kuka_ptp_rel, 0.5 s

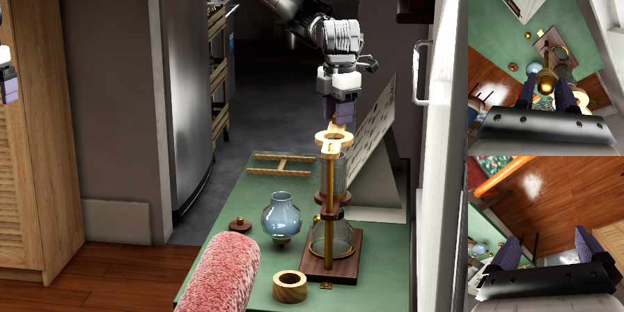R joints 65 11 -74 82 64 -97 67, 537 12 379, 0 0 -100, 0 -100 0, 94. L joints -33 42 49 99 52 -100 116, 191 670 305, 0 -1 -100, 59 80 -1, 35. Torso joints 538. Base. Camera 1733 1199 845, -83 -42 -36, -44 90 -3

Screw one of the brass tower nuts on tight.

R: PTP_REL {A1 0.02, A2 -0.04, A3 0.01, A4 -0.06, A5 0.00, A6 0.01, A7 -0.02}
L: PTP_REL {A1 0.06, A2 0.01, A3 -0.05, A4 -0.09, A5 -0.04, A6 0.06, A7 -0.03}
L: GRIP(0.8)
